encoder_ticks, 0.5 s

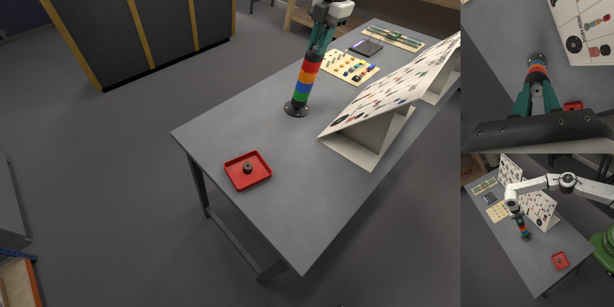R joints 63 98 -105 41 -73 86 74, 845 -418 241, 0 0 -100, -99 14 0, 25. Torso joints 455. Base. Head -36 54. Camera 502 152 547, 48 -34 -81, -59 -81 0
2763,3162,848,2514,1214,3024,2894,25,455,0,0,2048,1639,2663

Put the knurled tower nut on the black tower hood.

2757,3171,817,2508,1244,3017,3674,19,455,0,0,2048,1640,2663
